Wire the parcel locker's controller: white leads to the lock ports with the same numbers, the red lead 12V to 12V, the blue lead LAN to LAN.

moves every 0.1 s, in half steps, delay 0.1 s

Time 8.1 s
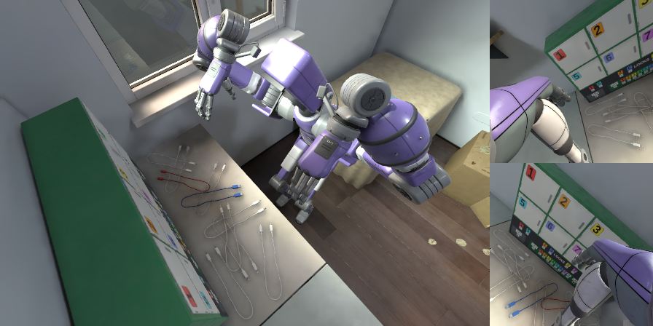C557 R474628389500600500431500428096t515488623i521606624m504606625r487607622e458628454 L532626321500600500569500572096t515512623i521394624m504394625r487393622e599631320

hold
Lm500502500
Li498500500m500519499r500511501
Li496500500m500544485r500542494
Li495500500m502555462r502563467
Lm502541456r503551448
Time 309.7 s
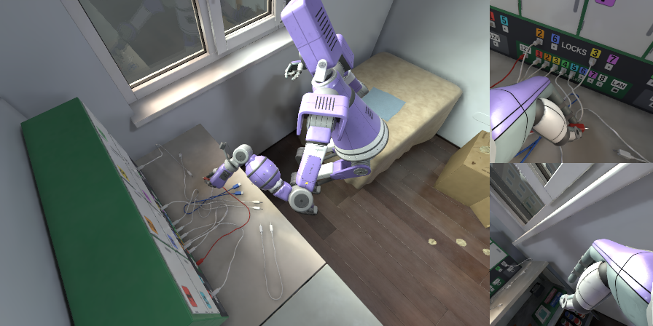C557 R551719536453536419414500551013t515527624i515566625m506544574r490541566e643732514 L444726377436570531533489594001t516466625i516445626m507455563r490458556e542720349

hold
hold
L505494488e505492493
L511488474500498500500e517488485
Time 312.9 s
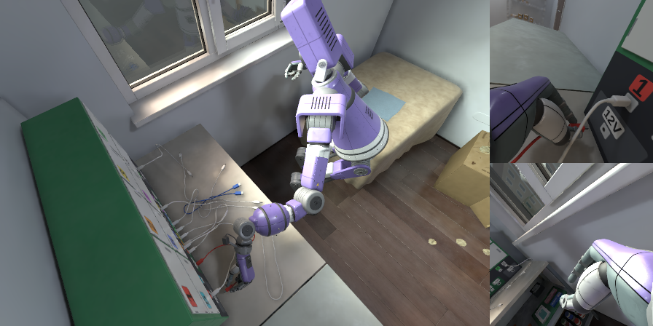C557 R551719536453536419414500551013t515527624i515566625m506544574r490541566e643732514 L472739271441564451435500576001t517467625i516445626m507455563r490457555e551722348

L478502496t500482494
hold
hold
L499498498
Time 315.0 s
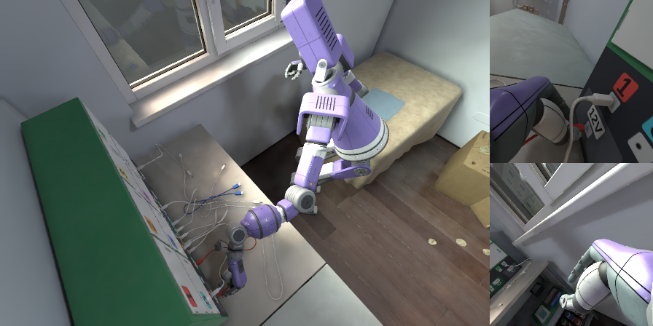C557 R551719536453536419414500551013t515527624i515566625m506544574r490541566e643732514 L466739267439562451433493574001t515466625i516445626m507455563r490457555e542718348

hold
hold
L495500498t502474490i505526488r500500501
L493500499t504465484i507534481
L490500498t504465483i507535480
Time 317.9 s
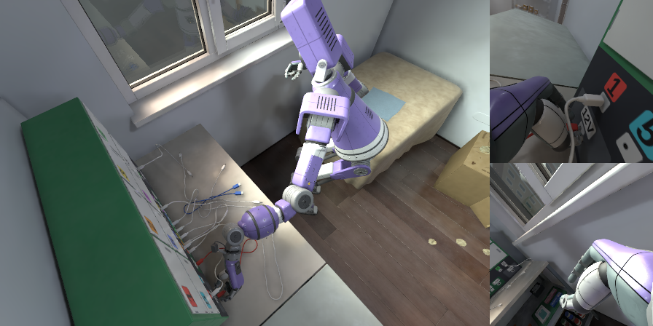C557 R551719536453536419414500551013t515527624i515566625m506544574r490541566e643732514 L464738266439562451433493574016t516476624i515433625m507456574r490460566e540716347

Li500502500
Lt499500500
Lt499498500
Lt499497500
Lt499497500
Lt499497500
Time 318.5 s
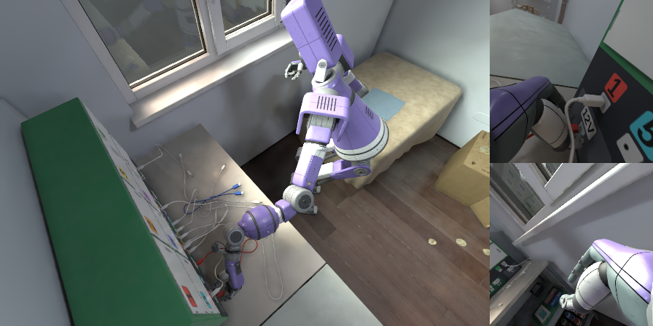C557 R551719536453536419414500551013t515527624i515566625m506544574r490541566e643732514 L464738266439562451433493574015t516475625i515434625m507456574r490460566e540716347

hold
Lt500498500
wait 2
L509504509498508496500
L519510515496516493500
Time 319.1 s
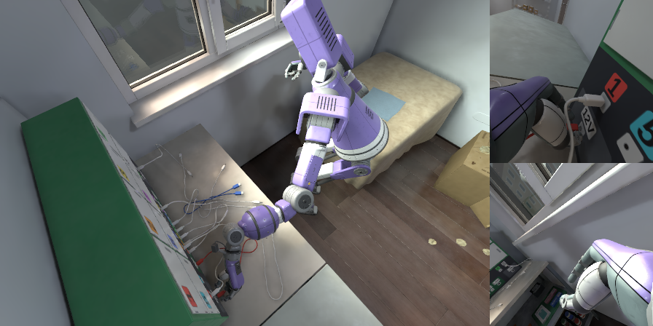C557 R551719536453536419414500551013t515527624i515566625m506544574r490541566e643732514 L464738267439563452434494575012t515472625i515434625m507456574r490460566e541716347

L524512517495520491500
L522510516494518492500
L514506511495512496500
hold
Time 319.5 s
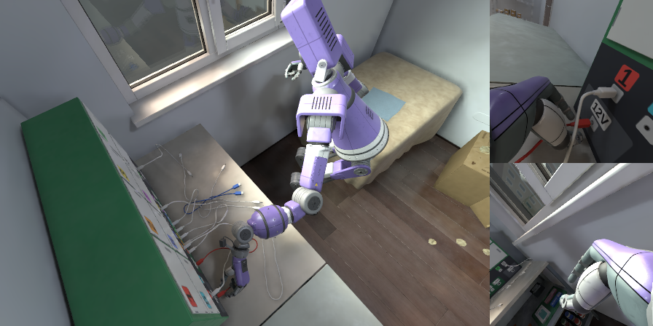C557 R551719536453536419414500551013t515527624i515566625m506544574r490541566e643732514 L468740270437564457443500582012t515472625i515434625m507456574r490460566e549720347

hold
hold
Lt500495500i501505500
hold
Lt500495500i500505500
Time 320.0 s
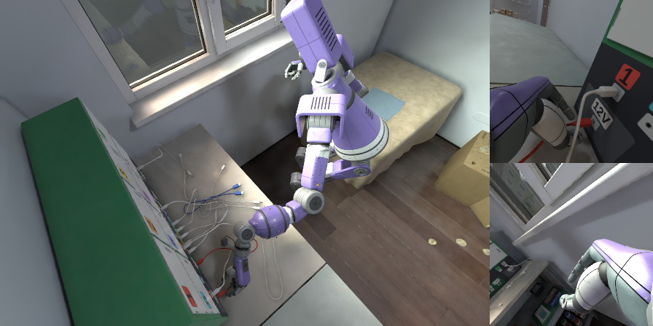C557 R551719536453536419414500551013t515527624i515566625m506544574r490541566e643732514 L468740270436564457444500583008t515470625i515437625m507456574r490460566e551720347

Lt500495500i500505500
Lt500495500i500505500
Lt500495500i501505500
Lt500495500i501506500
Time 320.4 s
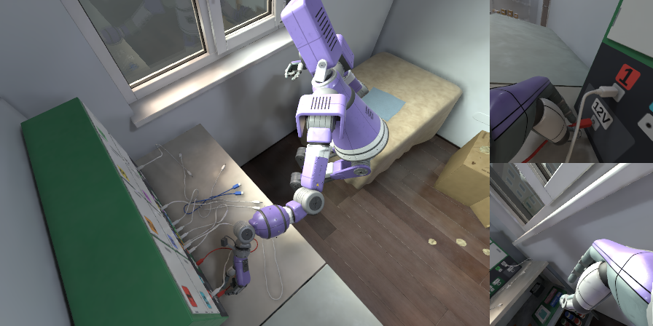C557 R551719536453536419414500551013t515527624i515566625m506544574r490541566e643732514 L468740270436564457444500583000t515464625i516442626m507456574r490460566e551720347

Lt500495500i501506500
Lt500498499i500504499
Lt501490497i502511497m500500499r500500499
Lt501489497i502511497m500500498r500499498
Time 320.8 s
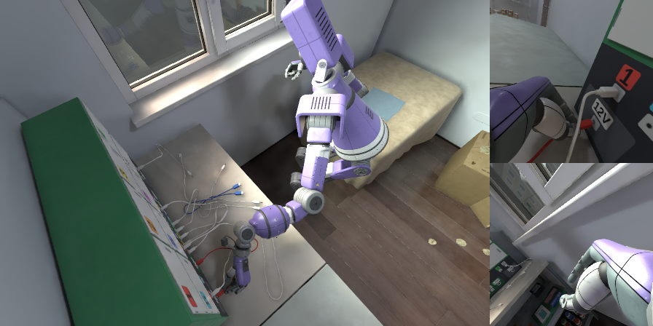C557 R551719536453536419414500551013t515527624i515566625m506544574r490541566e643732514 L469740270436564457444500583000t515461625i516445626m507456574r490460566e551720347

Lr500500497
Lm500500498r500500498
L496502497
L494502496i501509497
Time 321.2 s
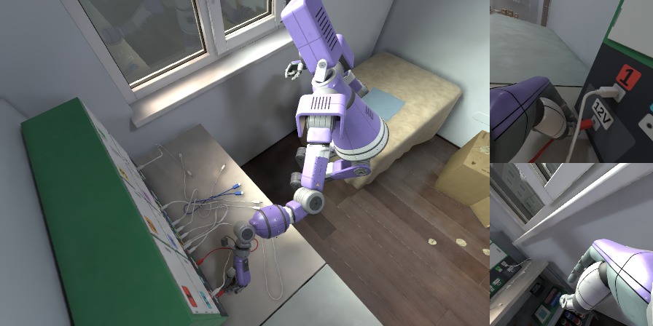C557 R551719536453536419414500551013t515527624i515566625m506544574r490541566e643732514 L469740270436564457444500583000t515460625i517447626m507456571r490460563e551720347

L489500496
L487500496
L483500493
L480500492
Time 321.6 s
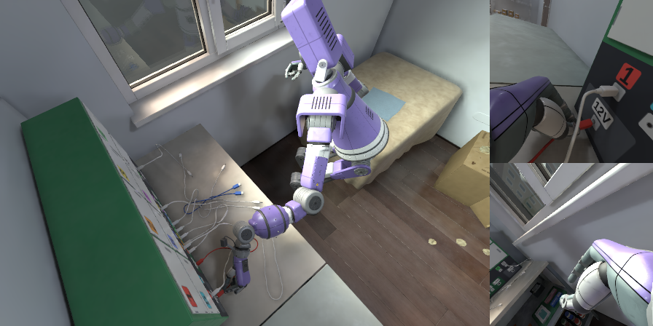C557 R551719536453536419414500551013t515527624i515566625m506544574r490541566e643732514 L468740270437565457443500583000t514460625i516448626m507456571r490460563e550720347

L478498491
L476496492498502501500
L475496490
hold
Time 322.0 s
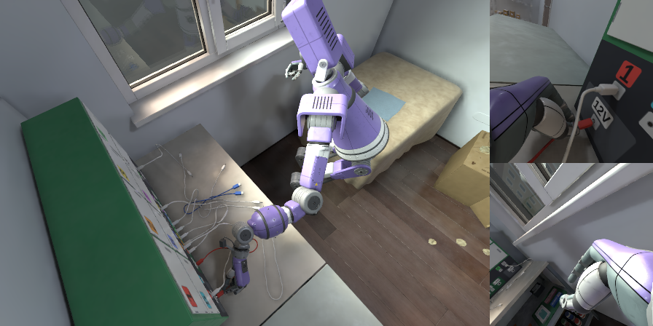C557 R551719536453535419414500551013t515527624i515566625m506544574r490541566e643732514 L468741270438565457443500582000t514460625i516448626m507456571r490460563e549720347

hold
hold
L480492492
L485490492
L481490489
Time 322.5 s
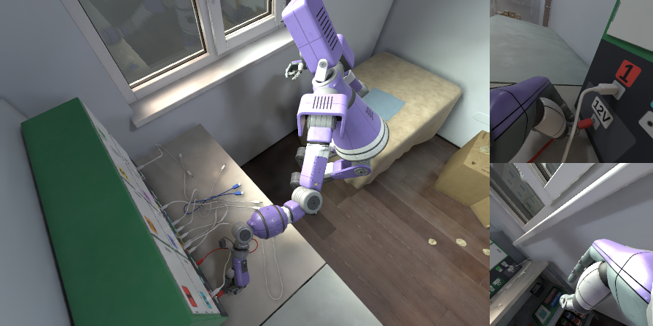C557 R551719536453535419414500551013t515527624i515566625m506544574r490541566e643732514 L468741270438565457443500582000t514460625i516448626m507456571r490460563e549720347

L477490489
L473490491
L473492491
L475496490
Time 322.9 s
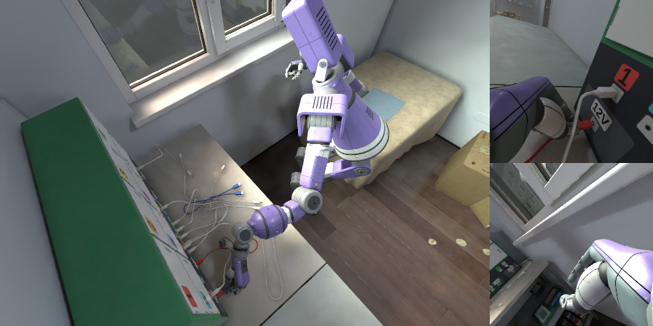C557 R552719537453535419414500551013t515527624i515566625m506544574r490541566e643732514 L468740269438566457443500582000t513459625i516447626m507456571r490460563e548719346

L483506488
L484510490
L484514490
L481516494
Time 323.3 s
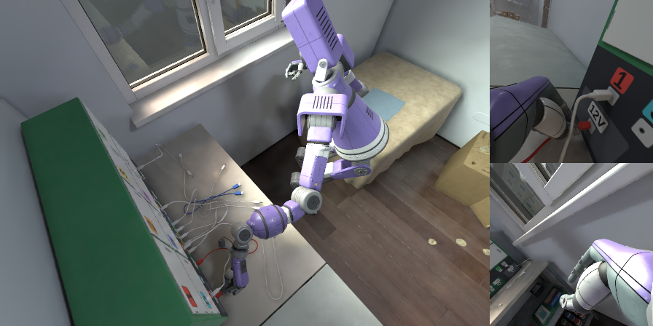C557 R552719537453535419414500551013t515527624i515566625m506544574r490541566e643732514 L467739269437565456443501582000t514460625i516448626m507456571r490460563e548719346

L479516497
L477512498
L478510496
L481508494
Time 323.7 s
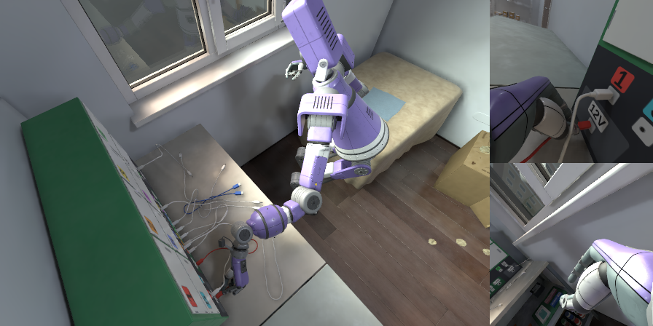C557 R552719537453535419414500551013t515527624i515566625m506544574r490541566e643732514 L467739269437564456443501582000t514459625i516447626m507456571r490460563e548719346

L482506491
hold
hold
L489504496t501493498i501507498
L497502499t501501499i500499499m500500501r500500501
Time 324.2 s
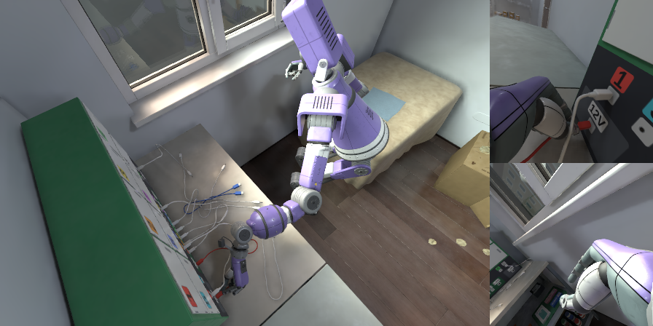C557 R551719537453535419414500551013t515527624i515566625m506544574r490541566e643732514 L467738269437565456443501582000t514459625i516447626m507456571r490460563e548719346

L497502499t501510500i499490500m500500503r500500502
L497502499t501513500i498484501r500500503
Lt500512500i498482500r500500502
L497502499t500506500i499490498
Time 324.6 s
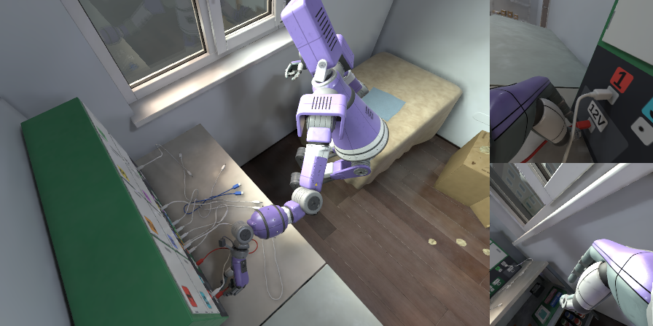C557 R551719536453536419414500551013t515527624i515566625m506544574r490541566e643732514 L467739269437564457444500583007t515469625i515437627m507456574r490460566e549719346

Li500500499
hold
Li500503500
hold
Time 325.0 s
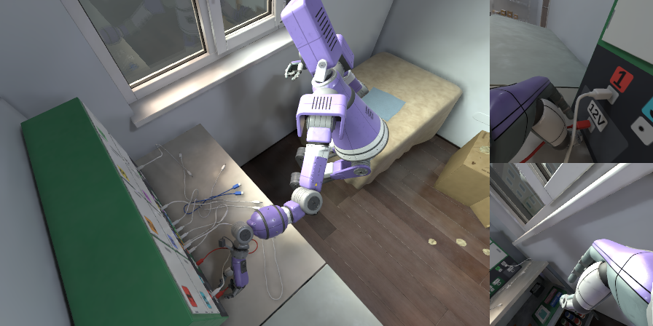C557 R551719536453536419414500551013t515527624i515566625m506544574r490541566e643732514 L467739269437564457444500583013t515472625i515433626m507456574r490460566e549719346

L503500501
L512494505
L522486511e527502495
L535476520500504500500
L550468528500506500500
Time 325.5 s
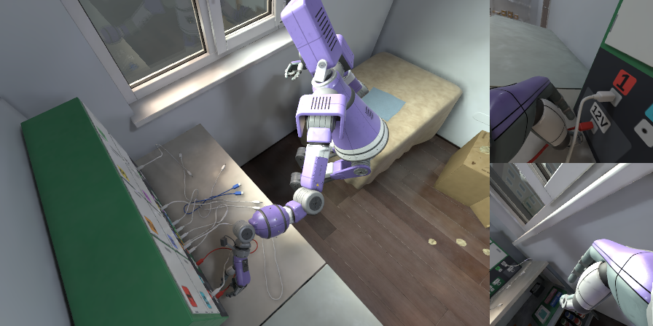C557 R551719536453536419414500551013t515527624i515566625m506544574r490541566e643732514 L470737271437564457444500583012t515472625i515434625m507456574r490460566e554720346

L565458539502512499500
L568450546500516500500
L568446555500522500500
L559448564500524500500e580508516
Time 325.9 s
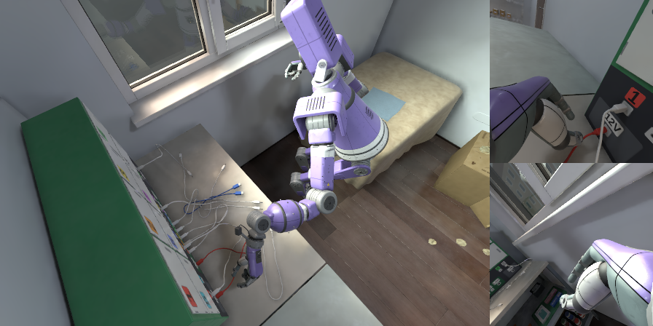C557 R551719536453536419414500551013t515527624i515566625m506544574r490541566e643732514 L481729278433564462451500587012t515472625i515434625m507456574r490460566e566723348

L538456579500526500500e565504514
L510468589500526500500e542504512
L484480596502530499500e522504509
L468486595502532499500e509502504
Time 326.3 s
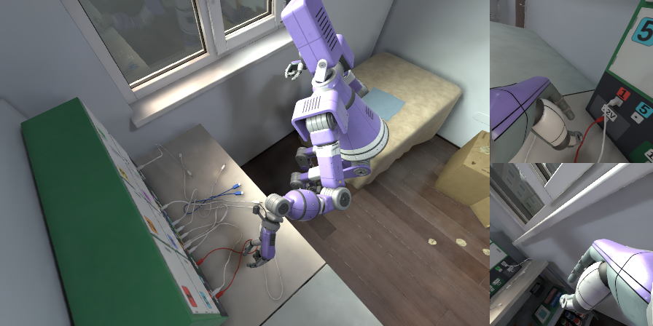C557 R551719536453536419414500551013t515527624i515566625m506544574r490541566e643732514 L489719297427564476469500595012t515472625i515434625m507456574r490460566e580725351

L459492595500532500500e501502502
L455494592500532500500e495500498
L453494593501534502500e494498496
L453494593503536501500
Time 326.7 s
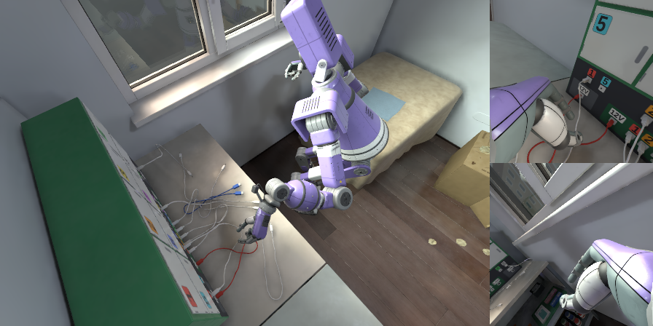C557 R551719536453536419414500551013t515527624i515566625m506544574r490541566e643732514 L480717318424565493492501600012t515472625i515434625m507456574r490460566e580725351

L455496592502538499500
L453494589500538500500
L451496590500538500500
L450498588500536500500e471484483
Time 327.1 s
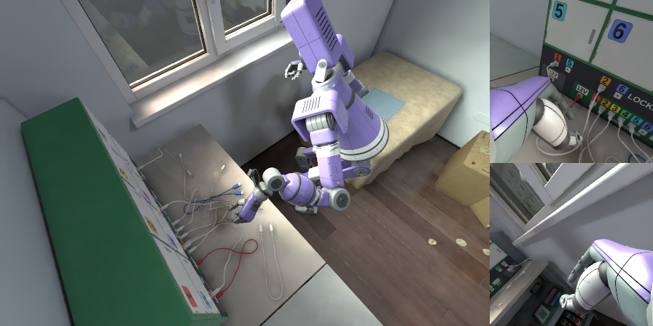C557 R551719536453536419414500551013t515527624i515566625m506544574r490541566e643732514 L470716338425565514519500598012t515472625i515434625m507456574r490460566e575724349

L445500586501536502500e465480480
L442502584503536501500
L438506581502538499500
L434506578500538500500
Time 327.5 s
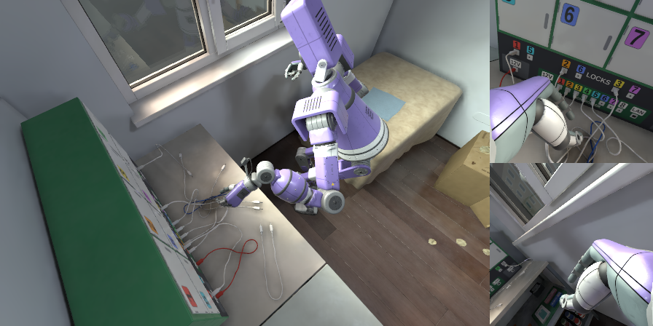C557 R551719536453536419414500551013t515527624i515566625m506544574r490541566e643732514 L459716357431564534544500590012t515472625i515434625m507456574r490460566e566720345

L431508576500536500500
L428510575500534500500
L426512576500534500500e431458483
L426512576501534502500e426450486
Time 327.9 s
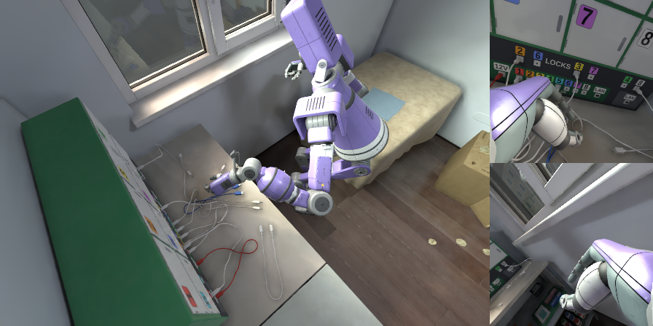C557 R551719536453536419414500551013t515527624i515566625m506544574r490541566e643732514 L446718372441565548563500578012t515472625i515434625m507456574r490460566e556715342

L428512575501532502500e423450494
L426512576501532502500e418458506
L426512571500528500500e418482524
L425516569500526500500e419510543
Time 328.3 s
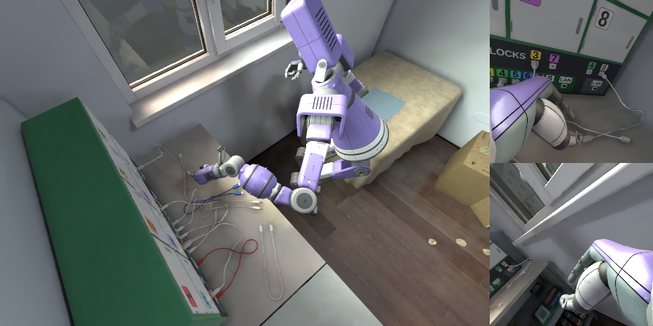C557 R551719536453536419414500551013t515527624i515566625m506544574r490541566e643732514 L430721391456565562581500558012t515472625i515434625m507456574r490460566e535705343

L424520570501526502500e418528560
L424524570501526502500
L423530568500522500500
L426536562500518500500
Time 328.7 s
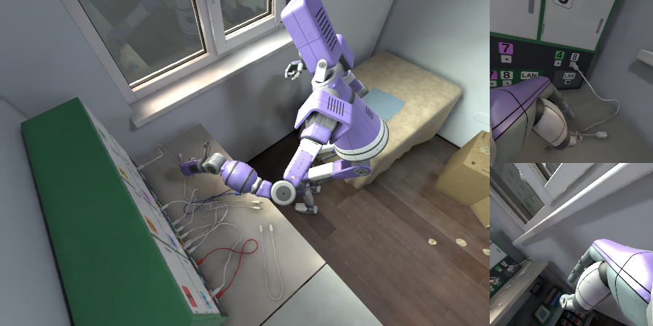C557 R551719536453536419414500551013t515527624i515566625m506544574r490541566e643732514 L414726405468564570591500542012t515472625i515434625m507456574r490460566e519711356

L437544552500516500500
L451548541501510502500
L472544523501504502500
L488536511
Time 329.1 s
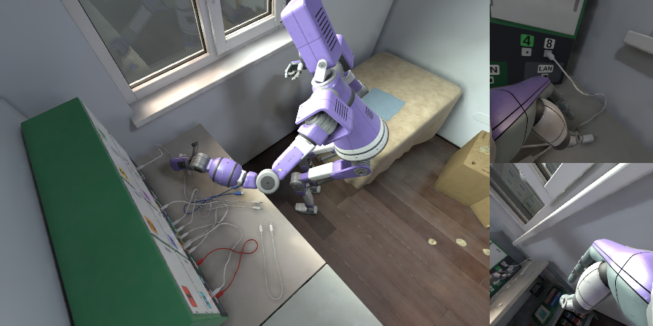C557 R551719536453536419414500551013t515527624i515566625m506544574r490541566e643732514 L403735415475564573595500532012t515472625i515434625m507456574r490460566e510714369

L496518502
L500508500
hold
hold
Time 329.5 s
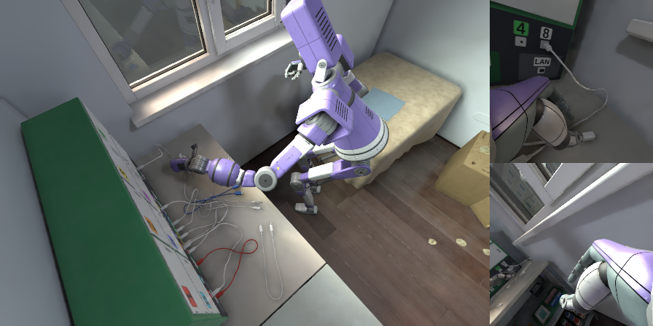C557 R551719536453536419414500551013t515527624i515566625m506544574r490541566e643732514 L402738416475564573595500532012t515472625i515434625m507456574r490460566e510715370

L496504513
L493510526
L490518537500498500500
L489524539497496499500
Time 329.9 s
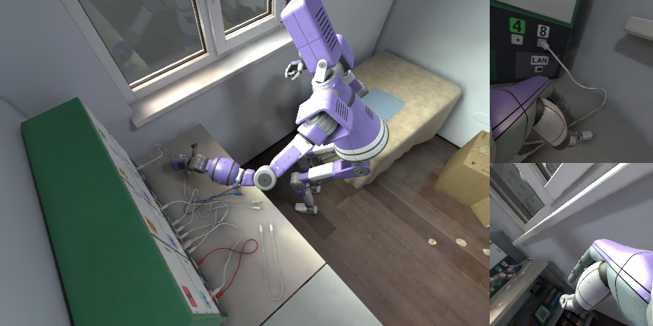C557 R551719536453536419414500551013t515527624i515566625m506544574r490541566e643732514 L401740419475564573595500533012t515472625i515434625m507456574r490460566e508716373

L489528532
L494528519
L497524508
L500518500
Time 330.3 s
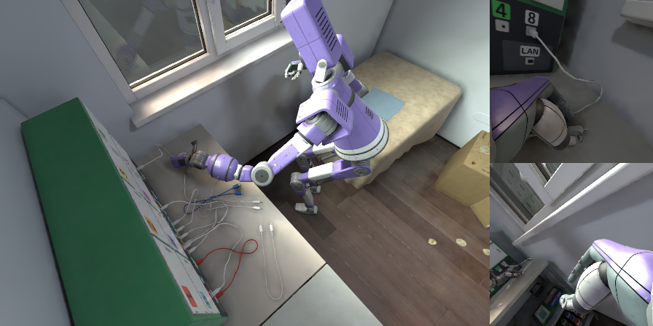C557 R551719536453536419414500551013t515527624i515566625m506544574r490541566e643732514 L399745425474565572594500534012t515472625i515434625m507456574r490460566e507717378

L500510500
hold
hold
Lt500497500i500502500
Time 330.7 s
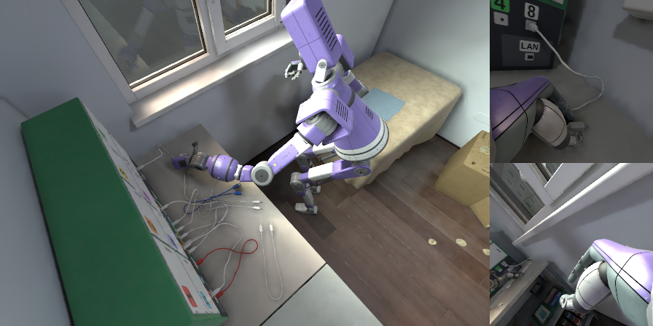C557 R551719536453536419414500551013t515527624i515566625m506544574r490541566e643732514 L399747425474565572594500534012t515472625i515434625m507456574r490460566e507718378

Lt500495500i501504500
Lt500495500
Lt499495500i500504500
Lt499495500i500504500
Lt499495499i500504500
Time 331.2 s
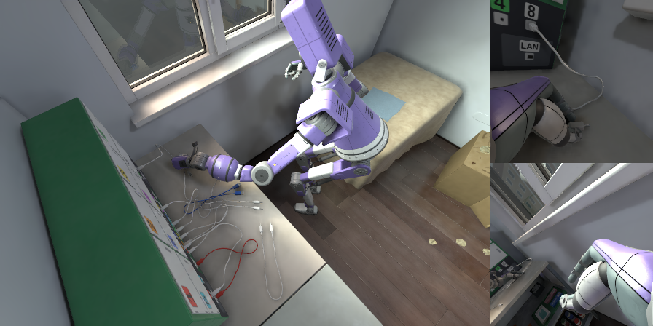C557 R551719536453536419414500551013t515527624i515566625m506544574r490541566e643732514 L399747425474565572594500534005t516467625i516438625m507456574r490460566e507718378

Lt499494499i500504500
Lt500495499i501503499
Lt500490497i501509497m500500498r500500498
Lt501487495i502513495m500500497r500500497
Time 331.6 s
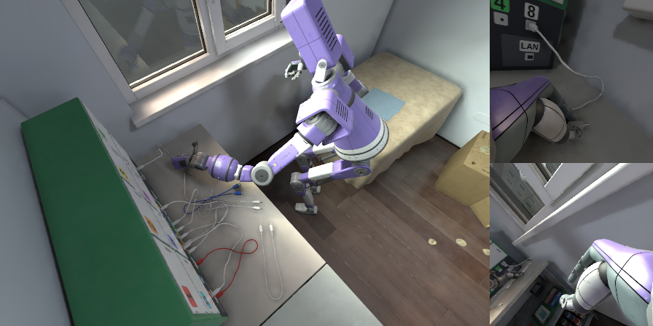C557 R551719536453536419414500551013t515527624i515566625m506544574r490541566e643732514 L399747425474565572594500534001t515464625i515440626m507456574r490460566e507718378

Lt500491497i501509497
Lt500493498i501507498m500500497r500500497
Lm500500497r500500497
Lm500500497
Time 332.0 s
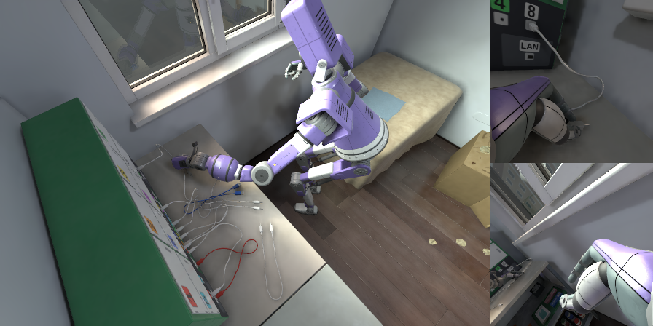C557 R551719536453536419414500551013t515527624i515566625m506544574r490541566e643732514 L399747425474565572594500534000t515464624i516441625m507456570r490460562e507718378

Lm500500497r500500497
L500498500
L500486500m500500497r500499498
L504470498
L512450489501496502500
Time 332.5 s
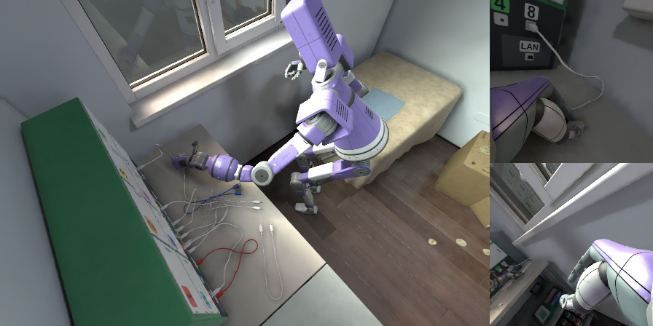C557 R551719536453536419414500551013t515527624i515566625m506544574r490541566e643732514 L399745425474565572594500534000t515464624i516440625m507456566r490459559e507717377

L525438478500492500500
L540428464500486500500
L552426453500480500500t501492498i501508498r500499499
L560430447502476499500t501490497i502509497e545484430
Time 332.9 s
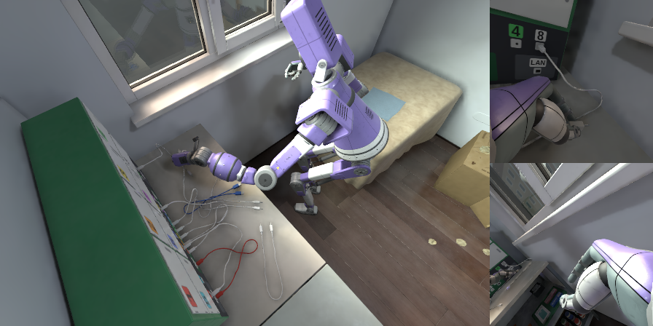C557 R551719536453536419414500551013t515527624i515566625m506544574r490541566e643732514 L405732419468565569591500542000t515464624i516440625m507456565r490459558e513716367

L564434441502474499500t501489497i502511497m500499499r500499498e548480431
L568442434500472500500t501488496i502512496m500499498
L569448429500470500500t502486495i502513495r500499499
L567456425500468500500t501485495i502515495
